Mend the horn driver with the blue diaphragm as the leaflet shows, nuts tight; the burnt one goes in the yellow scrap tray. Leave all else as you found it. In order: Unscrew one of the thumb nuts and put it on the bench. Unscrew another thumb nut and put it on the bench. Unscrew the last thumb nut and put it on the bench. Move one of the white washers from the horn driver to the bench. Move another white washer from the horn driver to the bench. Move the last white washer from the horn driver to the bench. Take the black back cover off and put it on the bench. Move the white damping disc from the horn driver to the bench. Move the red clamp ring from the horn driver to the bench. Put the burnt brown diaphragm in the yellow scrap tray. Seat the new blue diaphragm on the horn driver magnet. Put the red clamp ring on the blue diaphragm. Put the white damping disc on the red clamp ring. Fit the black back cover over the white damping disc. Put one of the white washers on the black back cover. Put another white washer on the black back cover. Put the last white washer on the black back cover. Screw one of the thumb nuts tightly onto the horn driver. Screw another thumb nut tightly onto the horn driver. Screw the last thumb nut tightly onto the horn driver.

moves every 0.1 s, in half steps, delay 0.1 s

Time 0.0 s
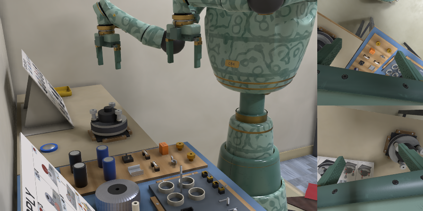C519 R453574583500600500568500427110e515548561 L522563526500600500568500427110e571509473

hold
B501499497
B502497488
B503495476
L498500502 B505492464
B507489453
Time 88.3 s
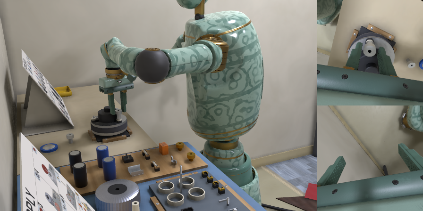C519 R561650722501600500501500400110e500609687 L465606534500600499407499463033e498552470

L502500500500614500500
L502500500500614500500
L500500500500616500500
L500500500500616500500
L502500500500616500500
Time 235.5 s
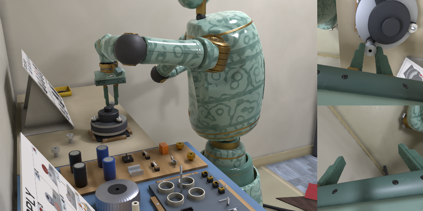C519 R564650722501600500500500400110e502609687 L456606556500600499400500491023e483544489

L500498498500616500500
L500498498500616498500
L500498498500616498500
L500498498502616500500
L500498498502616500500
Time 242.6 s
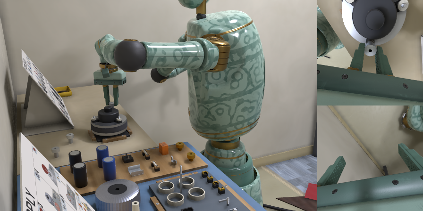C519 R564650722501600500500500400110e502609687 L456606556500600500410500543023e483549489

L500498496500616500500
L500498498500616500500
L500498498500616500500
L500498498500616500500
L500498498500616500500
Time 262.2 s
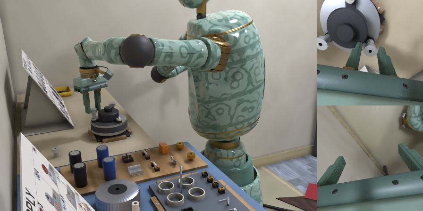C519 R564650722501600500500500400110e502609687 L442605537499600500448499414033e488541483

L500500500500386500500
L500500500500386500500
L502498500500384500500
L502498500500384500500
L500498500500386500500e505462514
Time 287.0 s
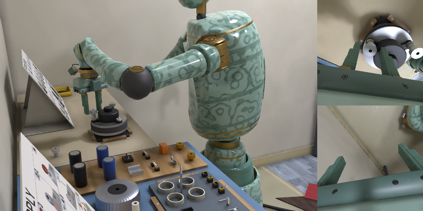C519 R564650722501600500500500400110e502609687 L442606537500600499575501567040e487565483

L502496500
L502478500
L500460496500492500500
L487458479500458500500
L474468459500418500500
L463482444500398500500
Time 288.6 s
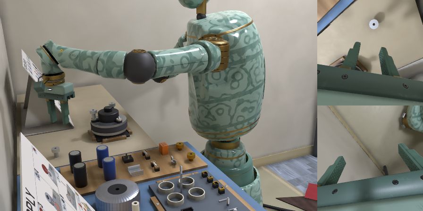C519 R564650722501600500500500400110e502609687 L420604502500600500404500527040e488554481

L487542477498394502500
L493540488500396500500
L496534494500402500500e496498504
L498520498500438500500
L500504500500476502500
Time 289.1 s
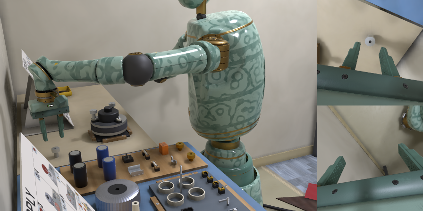C519 R564650722501600500500500400110e502609687 L417614497500600500417500445040e487555482

hold
L502498500
L502502500
L502516500
L504530500
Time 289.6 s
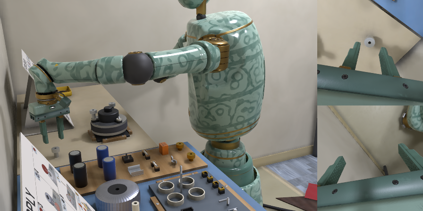C519 R564650722501600500500500400110e502609687 L417615497499600500423499436040e487555481

L504534500
L502528500
L500522500
L500518500
L500510500
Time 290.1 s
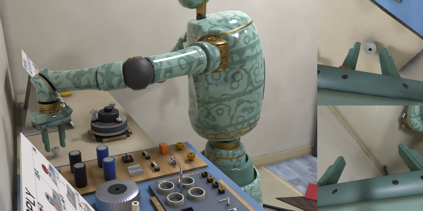C519 R564650722501600500500500400110e502609687 L417623497499600500423499436040e487559482

hold
hold
L502498502500500500460
hold
hold
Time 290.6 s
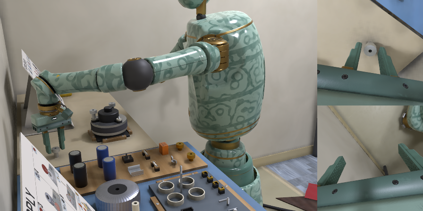C519 R564650722501600500500500400110e502609687 L417624498499600500423499436023e487559482

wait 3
L500496500
L500478500
L502454502500496500500
L510428508500470500500
L523412515500442498500
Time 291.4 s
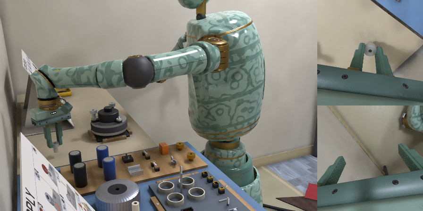C519 R564650722501600500500500400110e502609687 L418615498499600500429499430023e488555481

L543412528500426498500
L562424543500424498500
L577446555500424498500e533446477
L583464560500424498500
L589478564502422498500
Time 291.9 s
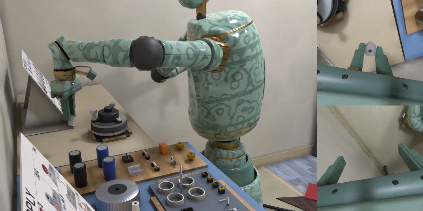C519 R564650722501600500500500400110e502609687 L433598510498600499488499401023e496541474

L591486566502422498500
L591492566502424498500
L589494566502424498500
L585496562502424498500
L577498557500424498500
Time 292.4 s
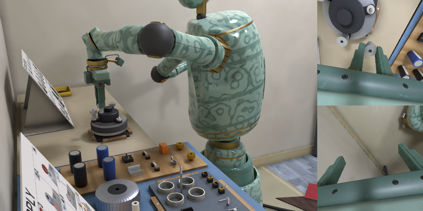C519 R564650722501600500500500400110e502609687 L456596527499600499555500416023e502532472

L558508541500434498500
L539514528500446498500
L521512515502468498500
L508504506
hold
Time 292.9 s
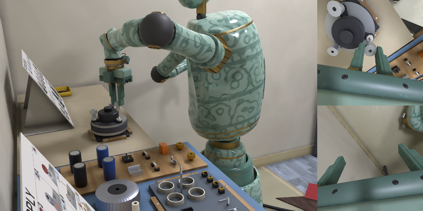C519 R564650722501600500500500400110e502609687 L465598534500600500582500443023e502529474

hold
L500512500
L500526500
L502528500
L502522500
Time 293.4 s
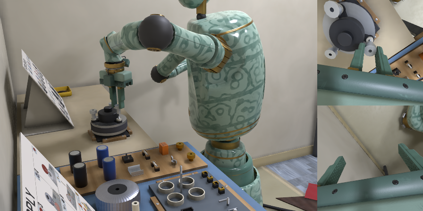C519 R564650722501600500500500400110e502609687 L465602534500600500582500443023e501531474

L502516500
L502512500500506502500
L502508500500546500500
L502502500500590500500
L502500500500612500500
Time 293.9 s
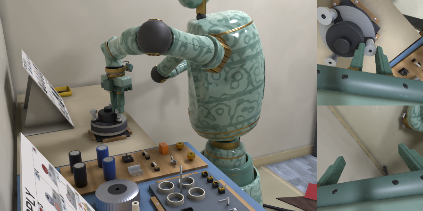C519 R564650722501600500500500400110e502609687 L465605534499600500560500420023e500534473

L502500500500616498500
L502500500500616498500
L502500500500616498500
L502500500500616498500
L502500500500616498500
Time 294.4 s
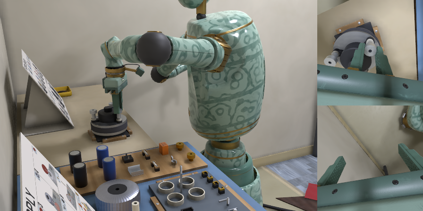C519 R564650722501600500500500400110e502609687 L465605534499600500460499408023e500541471

L502500500500616500500e500516496
L502500500500616500500
L502500500500614498500
L502500500500616498500
L502500500500616500500
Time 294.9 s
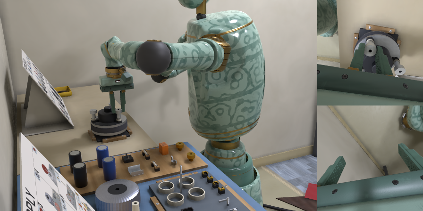C519 R564650722501600500500500400110e502609687 L465605534499600500401499490023e499546471

L502500500500616500500
L502500500500616498500
L502500500500616498500
L502500500500614500500
L502500500500616500500
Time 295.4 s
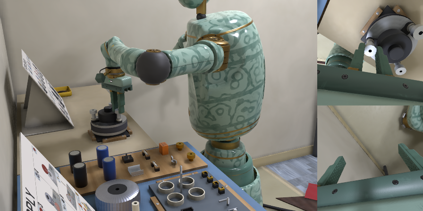C519 R564650722501600500500500400110e502609687 L465605534499600500442500582023e499553470

L502500500500616498500
L502500500500614498500
L502500500500614500500
L502500500500616500500
L502500500500616500500
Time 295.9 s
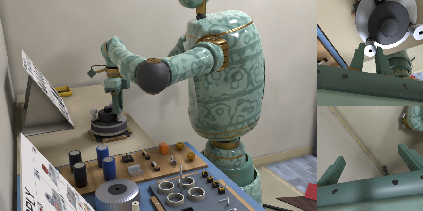C519 R564650722501600500500500400110e502609687 L465605534499600500543501590023e499559471

L502500500500616500500
L502500500500616500500
L502500500500608500500
L502500500500568498500
L502500500500526500500
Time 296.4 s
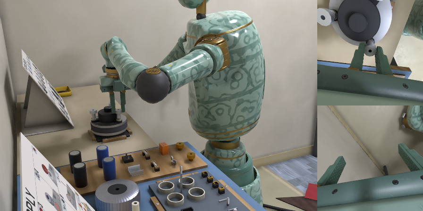C519 R564650722501600500500500400110e502609687 L465605534499600500598501520023e498565471

L502500500500504500500
hold
L502500500500498500510
hold
hold
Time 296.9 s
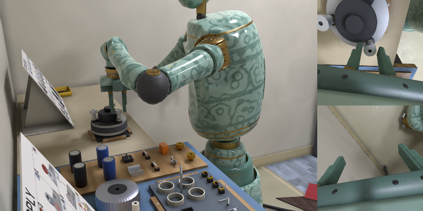C519 R564650722501600500500500400110e502609687 L465605534499600500598501519033e498565471

hold
L502498500500492500500
L500498500500454500500
L500498500500410500500
L500498500500388500500
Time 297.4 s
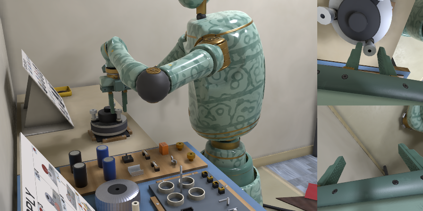C519 R564650722501600500500500400110e502609687 L465605534499600500587501549033e498563471

L500498500500384500500
L500498500500384500500
L500500500500386500500
L502500500500386500500
L502498500500384500500
